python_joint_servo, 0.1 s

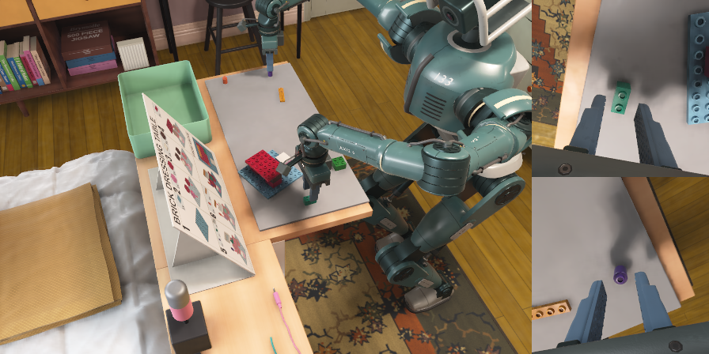R joints 115 80 -113 103 -85 91 -143, 406 -436 55, 0 0 -100, -26 -97 0, 31. L joints 114 28 -116 97 109 -74 64, 469 113 55, 0 0 -100, 4 -100 0, 31. Torso joints 258. Base. Camera 789 861 1028, -17 -64 -75, -96 29 -3
right.servo_j([2.007, 1.391, -1.970, 1.792, -1.490, 1.582, -2.492])
right.gripper.move(0.031)
left.servo_j([1.982, 0.488, -2.022, 1.688, 1.910, -1.295, 1.112])
left.gripper.move(0.031)
torso.move(0.258)
base.move(0.000, 0.000, 0.000)

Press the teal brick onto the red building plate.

right.servo_j([2.008, 1.389, -1.970, 1.792, -1.490, 1.583, -2.490])
left.servo_j([1.976, 0.488, -2.024, 1.689, 1.904, -1.289, 1.113])
